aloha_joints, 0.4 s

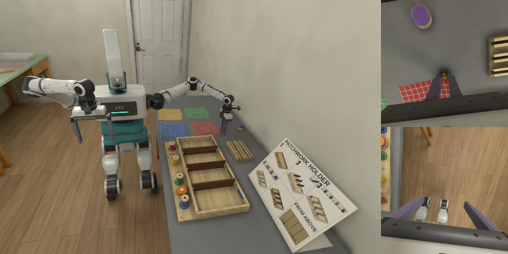R joints 134 22 -105 84 -50 98 -121, 430 -95 225, 0 0 -100, 0 -100 0, 128. L joints 60 121 -76 81 106 -81 49, 148 719 4, 0 0 -100, 100 -4 0, 20. Torso joints 216. Base. Camera 1269 115 803, -81 25 -53, 25 97 7
[1.055, 2.109, -1.319, 1.416, 1.859, -1.418, 0.849, 0.15, 2.344, 0.386, -1.836, 1.463, -0.873, 1.707, -2.114, 1.00, 0.216, 0.000, 0.000, 0.000]

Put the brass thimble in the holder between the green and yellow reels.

[1.009, 2.132, -1.141, 1.386, 1.865, -1.566, 0.849, 0.12, 2.344, 0.387, -1.836, 1.463, -0.873, 1.707, -2.114, 1.00, 0.216, 0.000, 0.000, 0.000]
